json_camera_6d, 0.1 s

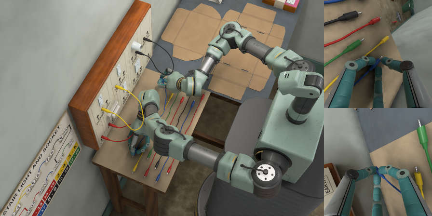R 5 -131 1909, -53 -19 83, -4 98 20, 8, tips 0 -13 146, 11 4 144, -10 4 143. L -117 181 1786, -27 91 31, -28 23 -93, 17, tips 0 18 147, 15 -7 146, -14 -7 146. Base. Camera 1660, 0 -49 -87
{"right": {"position": [0.005, -0.131, 1.909], "rotation": [0.849, -0.071, 0.523, -0.040, 0.980, 0.196], "gripper": 0.008, "thumb": [0.000, -0.013, 0.146], "index": [0.011, 0.004, 0.144], "middle": [-0.010, 0.004, 0.143]}, "left": {"position": [-0.117, 0.181, 1.786], "rotation": [0.920, 0.340, -0.197, -0.285, 0.231, -0.930], "gripper": 0.017, "thumb": [0.000, 0.018, 0.147], "index": [0.015, -0.007, 0.146], "middle": [-0.014, -0.007, 0.146]}, "base": [0.000, 0.000, 0.000]}

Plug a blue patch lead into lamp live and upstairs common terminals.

{"right": {"position": [0.005, -0.131, 1.909], "rotation": [0.849, -0.071, 0.523, -0.039, 0.980, 0.196], "gripper": 0.000, "thumb": [0.000, -0.013, 0.146], "index": [0.001, 0.002, 0.139], "middle": [-0.001, 0.003, 0.139]}, "left": {"position": [-0.117, 0.183, 1.788], "rotation": [0.916, 0.347, -0.202, -0.283, 0.198, -0.939], "gripper": 0.024, "thumb": [0.000, 0.019, 0.147], "index": [0.018, -0.010, 0.147], "middle": [-0.017, -0.010, 0.147]}, "base": [0.000, 0.000, -0.001]}
